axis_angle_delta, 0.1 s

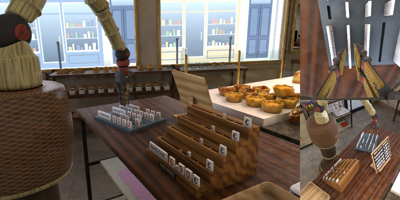R 617 260 83, 1 0 -100, -99 -13 -1, 21. Base. Camera -116 -1021 473, 56 79 -25, 81 -58 -2

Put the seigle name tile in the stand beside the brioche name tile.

position: 0.0 0.0 -0.3
base: 0.0 0.0 0.0
